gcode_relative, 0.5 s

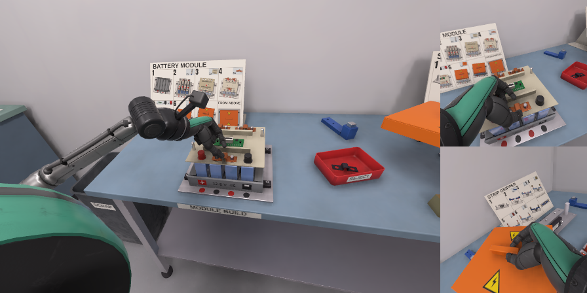R 760 -216 205, 38 70 -61, 87 -49 -2, 5, tips 16 33 125, 16 61 125, 6 45 63, -10 43 56, -22 42 51. L 457 297 135, 25 -43 -87, -91 -41 -6, 15, tips 16 -25 124, 16 -67 125, 6 -43 69, -10 -42 61, -22 -39 55. Base. Head 35 30. Camera 137 52 446, 63 49 -60, 57 -82 -8

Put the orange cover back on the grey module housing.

T1 G91 G1 X0.0 Y0.0 Z0.0 A0.0 B0.0 C0.0 S0.0
T2 G91 G1 X-5.1 Y6.9 Z18.9 A0.0 B0.0 C0.0 S15.0
T2 M100 (middle) 0.1 0.4 3.2
T2 M100 (ring) 0.0 1.1 2.4
T2 M100 (little) 0.1 -1.0 3.6
